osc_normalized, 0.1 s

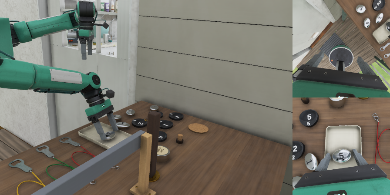R 697 -235 888, 41 -20 -89, -42 -91 0, 74. L 538 97 1127, 0 0 -100, 0 -100 0, 110. Camera 818 -1066 1345, 2 94 -34, 100 0 6

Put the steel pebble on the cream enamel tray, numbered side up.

[-0.008, -0.003, 0.068, 0.000, 0.000, 0.000, -0.41, 0.000, 0.000, 0.000, 0.000, 0.000, 0.000, -1.00]
